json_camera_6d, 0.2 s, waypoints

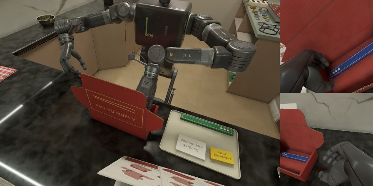R -283 -111 728, 57 73 39, -37 64 -67, 30, tips 15 25 124, 22 69 125, 4 69 125, -12 70 121, -28 72 109. L 4 51 663, -4 71 70, 38 -64 67, 40, tips 15 -19 125, 21 -74 125, 4 -75 125, -13 -75 122, -28 -77 109. Base. Camera 621, 4 -71 -71
{"right": {"position": [-0.283, -0.111, 0.728], "rotation": [0.738, -0.236, -0.632, -0.369, 0.644, -0.671], "gripper": 0.030, "thumb": [0.015, 0.025, 0.124], "index": [0.022, 0.069, 0.125], "middle": [0.004, 0.069, 0.125], "ring": [-0.012, 0.070, 0.121], "little": [-0.028, 0.072, 0.109]}, "left": {"position": [0.004, 0.051, 0.663], "rotation": [-0.924, -0.297, 0.241, 0.380, -0.640, 0.667], "gripper": 0.040, "thumb": [0.015, -0.019, 0.125], "index": [0.021, -0.074, 0.125], "middle": [0.004, -0.075, 0.125], "ring": [-0.013, -0.075, 0.122], "little": [-0.028, -0.077, 0.109]}, "base": [0.000, 0.000, 0.000]}

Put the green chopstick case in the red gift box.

{"right": {"position": [-0.284, -0.111, 0.728], "rotation": [0.738, -0.236, -0.632, -0.369, 0.643, -0.671], "gripper": 0.030, "thumb": [0.015, 0.025, 0.124], "index": [0.021, 0.070, 0.125], "middle": [0.004, 0.069, 0.125], "ring": [-0.012, 0.070, 0.121], "little": [-0.028, 0.072, 0.109]}, "left": {"position": [0.057, 0.061, 0.653], "rotation": [-0.924, -0.296, 0.243, 0.380, -0.641, 0.666], "gripper": 0.041, "thumb": [0.015, -0.019, 0.125], "index": [0.021, -0.074, 0.125], "middle": [0.004, -0.075, 0.125], "ring": [-0.013, -0.075, 0.122], "little": [-0.028, -0.077, 0.109]}, "base": [0.000, 0.000, 0.000]}
